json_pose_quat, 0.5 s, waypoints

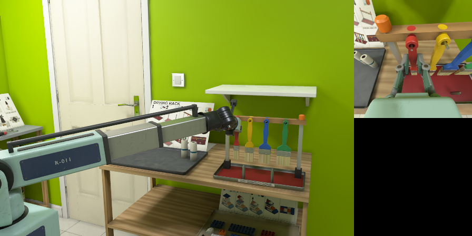R 882 -475 1013, 92 2 -40, 2 -100 0, 20. Base. Camera -462 -796 1337, 89 41 -19, 41 -91 -2
{"arm": {"position": [0.882, -0.475, 1.013], "rotation": [0.005, -0.837, -0.006, -0.546], "gripper": 0.020}, "base": [0.000, 0.000, 0.000]}

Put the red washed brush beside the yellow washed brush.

{"arm": {"position": [0.887, -0.474, 1.010], "gripper": 0.008}}
